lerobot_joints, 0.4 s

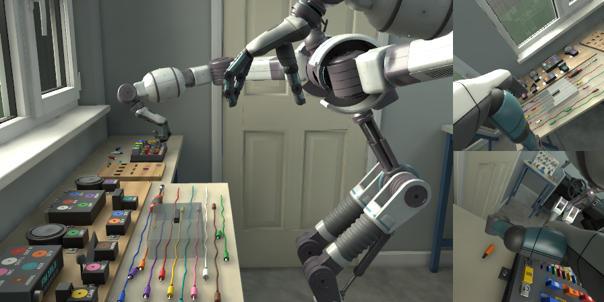R joints 116 41 -98 63 110 -112 -152, 755 -382 38, -3 1 -100, -100 8 3, 0, tips 116 60 78, 27 76 136, 9 54 93. L joints 102 131 -53 128 112 -63 3, 362 582 369, 0 0 -100, -100 0 0, 119, tips 22 14 152, 30 -130 154, 6 -130 154. Torso joints 388. Base. Camera 445 1503 487, 0 -97 -25, -100 0 0
{"right_j1.pos": 115.7, "right_j2.pos": 41.0, "right_j3.pos": -98.5, "right_j4.pos": 62.6, "right_j5.pos": 109.9, "right_j6.pos": -112.2, "right_j7.pos": -152.3, "right_grip.pos": 0, "right_thumb_x.pos": 115.7, "right_thumb_y.pos": 59.8, "right_thumb_z.pos": 78.2, "right_index_x.pos": 26.6, "right_index_y.pos": 75.8, "right_index_z.pos": 135.6, "right_middle_x.pos": 8.9, "right_middle_y.pos": 54.4, "right_middle_z.pos": 92.7, "left_j1.pos": 101.9, "left_j2.pos": 130.8, "left_j3.pos": -53.0, "left_j4.pos": 127.6, "left_j5.pos": 112.0, "left_j6.pos": -62.8, "left_j7.pos": 2.9, "left_grip.pos": 100, "left_thumb_x.pos": 21.5, "left_thumb_y.pos": 13.6, "left_thumb_z.pos": 151.9, "left_index_x.pos": 29.9, "left_index_y.pos": -129.7, "left_index_z.pos": 153.6, "left_middle_x.pos": 5.8, "left_middle_y.pos": -130.2, "left_middle_z.pos": 154.5, "t1.pos": 387.9, "forward.pos": 0.0, "left.pos": 0.0, "turn_left.pos": 0.0}

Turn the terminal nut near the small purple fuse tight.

{"right_j1.pos": 117.3, "right_j2.pos": 38.9, "right_j3.pos": -102.7, "right_j4.pos": 57.5, "right_j5.pos": 114.1, "right_j6.pos": -110.3, "right_j7.pos": -150.4, "right_grip.pos": 0, "right_thumb_x.pos": 115.6, "right_thumb_y.pos": 60.0, "right_thumb_z.pos": 78.3, "right_index_x.pos": 26.8, "right_index_y.pos": 76.1, "right_index_z.pos": 135.3, "right_middle_x.pos": 8.9, "right_middle_y.pos": 54.4, "right_middle_z.pos": 92.8, "left_j1.pos": 101.8, "left_j2.pos": 130.7, "left_j3.pos": -52.8, "left_j4.pos": 127.7, "left_j5.pos": 111.9, "left_j6.pos": -62.8, "left_j7.pos": 3.2, "left_grip.pos": 100, "left_thumb_x.pos": 21.5, "left_thumb_y.pos": 13.6, "left_thumb_z.pos": 151.9, "left_index_x.pos": 29.9, "left_index_y.pos": -129.7, "left_index_z.pos": 153.6, "left_middle_x.pos": 5.8, "left_middle_y.pos": -130.2, "left_middle_z.pos": 154.5, "t1.pos": 387.9, "forward.pos": -0.2, "left.pos": 0.0, "turn_left.pos": 0.0}
